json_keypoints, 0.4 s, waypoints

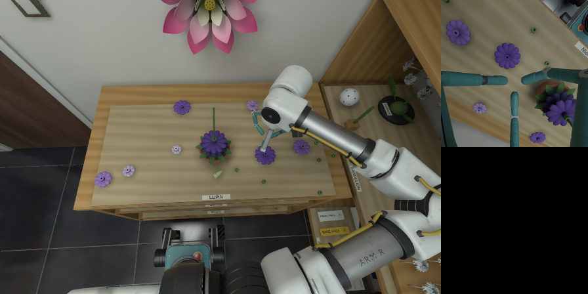R 495 -336 911, 0 0 -100, -11 99 0, 26, tips 0 -19 167, 17 10 167, -17 10 167. Base. Camera 175 -148 1587, 40 -3 -91, -4 -100 2
{"arm": {"points": [495.5, -336.1, 1031.2, 497.5, -358.9, 911.2, 492.5, -312.8, 911.3], "thumb": [0.0, -19.5, 167.1], "index": [17.5, 9.9, 167.3], "middle": [-16.5, 9.9, 167.0]}, "base": [0.0, 0.0, 0.000]}

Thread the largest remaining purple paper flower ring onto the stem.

{"arm": {"points": [491.6, -368.1, 924.7, 494.1, -391.3, 804.7, 489.1, -344.7, 804.8], "thumb": [0.0, -19.6, 167.5], "index": [17.4, 9.7, 167.6], "middle": [-17.1, 10.3, 167.4]}, "base": [0.0, -0.1, 0.000]}
